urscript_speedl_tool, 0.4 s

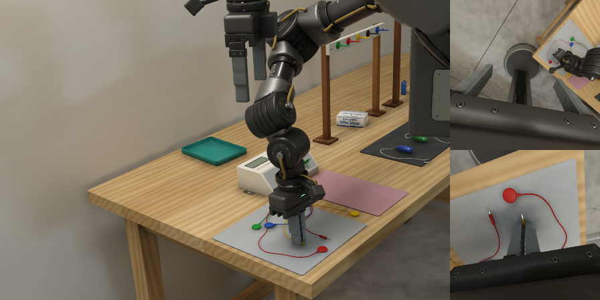R 105 698 1174, 6 100 -6, -72 0 -69, 4. L 21 287 982, 0 100 0, 28 0 96, 110. Camera 713, -3 38 93, 100 8 0

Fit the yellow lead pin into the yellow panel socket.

speedl(in_tool([-0.001, -0.008, -0.112, 0.00, -0.04, 0.17]), a=5) # right
rq_move(254) # right
speedl(in_tool([0.000, 0.000, 0.000, 0.00, 0.00, 0.00]), a=5) # left
rq_move(0) # left
